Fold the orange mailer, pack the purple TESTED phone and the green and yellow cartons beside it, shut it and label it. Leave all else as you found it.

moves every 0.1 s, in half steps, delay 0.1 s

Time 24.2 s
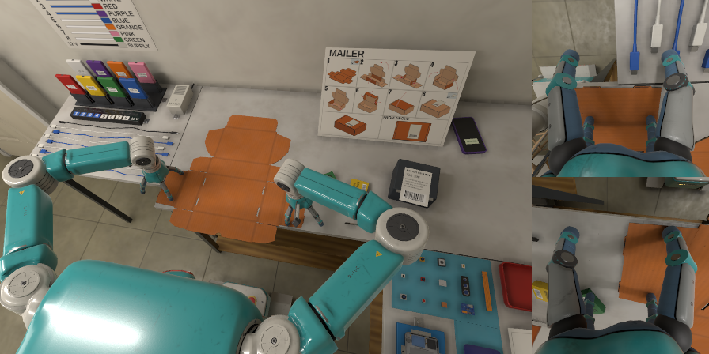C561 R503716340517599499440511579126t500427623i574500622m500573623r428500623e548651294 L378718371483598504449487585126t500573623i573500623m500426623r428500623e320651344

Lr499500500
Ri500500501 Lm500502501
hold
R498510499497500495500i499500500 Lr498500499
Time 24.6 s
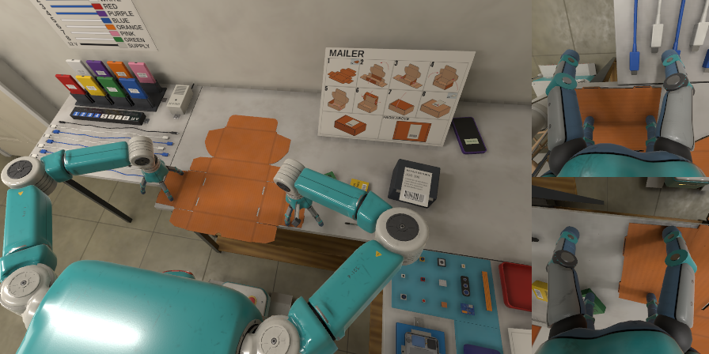C561 R503716340517599499440511579126t500427623i574500623m500573623r428500623e548651295 L378718371484599504449488585126t500573623i573500623m500426623r428500624e320651344

R493510502497510495500i499500500 L500514497
R489510507498520496500 L500512497
R494510508498516496500 L499512494501498506500m500503501
L499512489r498500499
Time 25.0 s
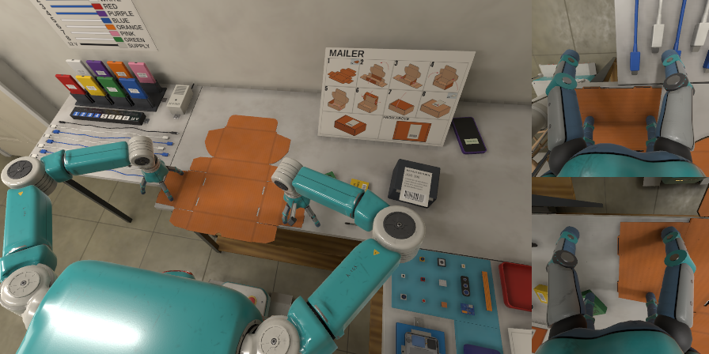C561 R501716341517599498447511584126t500427623i573500623m500572623r428500623e547651296 L378718370484599504448488585126t500573623i573500623m500427623r428500623e320651344

R503510503495500496500 L498512480501496506500
R504510501495496496500 L495512468501494506500
R505510497495492496500 L494514451502492507500m500499500r501500500
R506510492497490495500 L493514440503490505500r501500501
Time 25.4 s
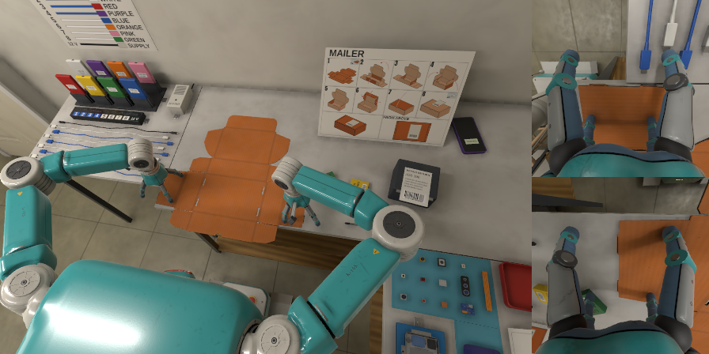C561 R501716341517599498444511582126t500427623i575500622m500573623r428500623e547651296 L378718365484599502444489582126t500573623i573500623m500431624r426500622e318651343

R505510491497492495500 L492514444503492505500m500497500
R505508491495492496500i497500502 L493512455503494505500m500497499
Ri496500502 L497512466502496507500m500497499
R502508494498496496500 L496514476m500496498r501500500
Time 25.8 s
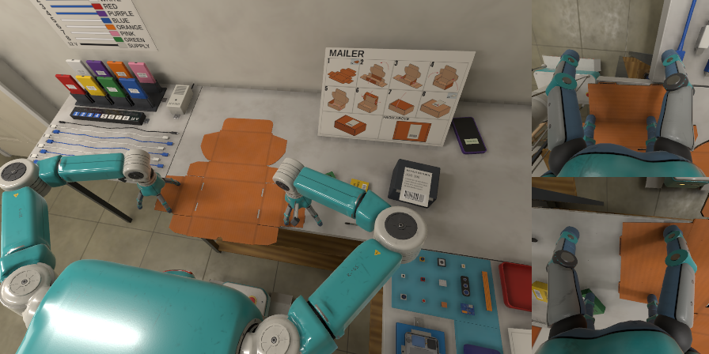C561 R502716341517599498440511579126t500427623i575500622m500576622r428500623e548651295 L377718357484599501440489579126t500573623i573500623m500431624r426500623e316651342

Rm500497502 L497514485m500495498
Ri495500502m500496502 L496514489503500505500m500494498
Lm500494498r501500500
Ri495500502m500495502 Lm500493498
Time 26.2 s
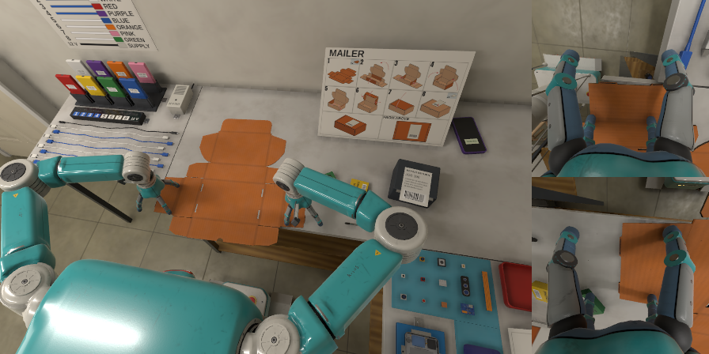C561 R502716341517599498440511579126t500427623i574500623m500575622r428500623e548651295 L377718356484599501439489578126t500573623i573500623m500430624r427500623e316651342

L498512490m500493497
Ri494500502m500494502 L499502492m500492497r501500501
Rm500493502 L498490493m500492496
Ri494500502 L500480500m500492497
Ri493500503m500492503 L502476510m500498499r501500500
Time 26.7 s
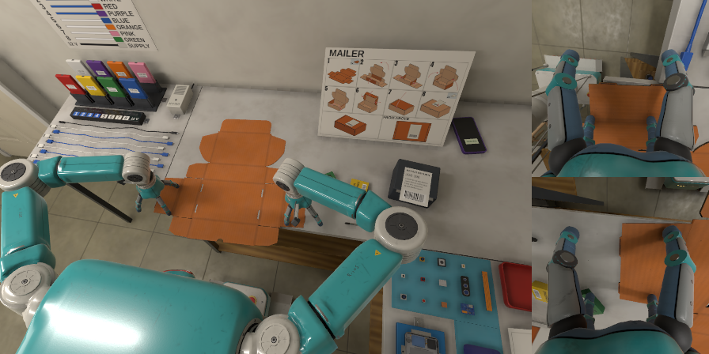C561 R502716340517599498439512579126t500427623i574500622m500575622r428500623e548651295 L376717355482598501439488579126t500573623i573500623m500425622r427500623e316650342

L500484531502504501500m500503501
Rm500492503 L497494544500508500500m500505502
Ri493500503m500491504 L497510532500506500500r499500500
L500522510r499500500
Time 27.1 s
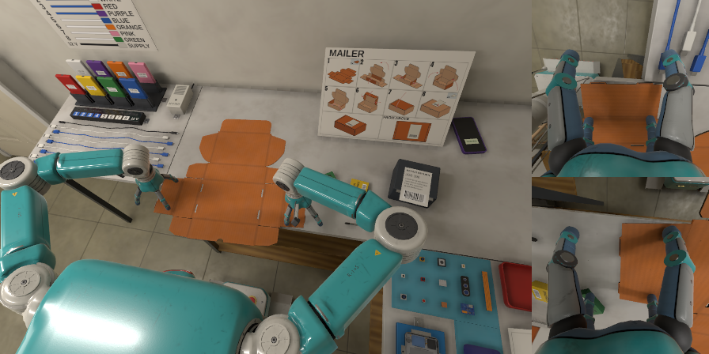C561 R502716341517599498439512579126t500427623i574500623m500575622r428500623e548651295 L376715362482598502442487581126t500573623i573500623m500426622r428500623e317650343

Ri492500503 L500524500
Rm500490504 L501520498
L501516498
hold
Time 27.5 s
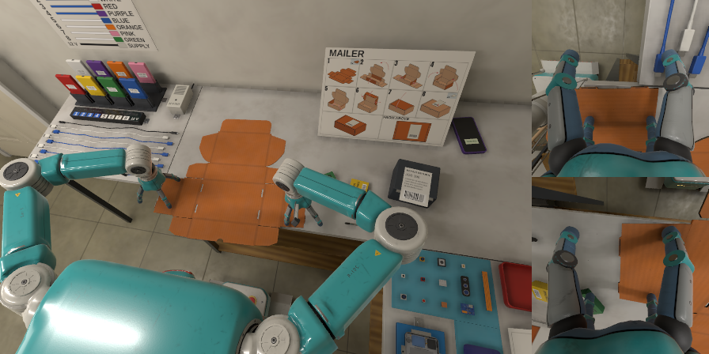C561 R502716340517599499439511579126t500427623i573500623m500573623r428500623e548651295 L376718363483598503443488581126t500573623i573500623m500427623r427500623e317652343

R504510498m500491503 L501514498
Lm500501501
Ri492500502
R500510503497504495500m500491503 Lm500502501
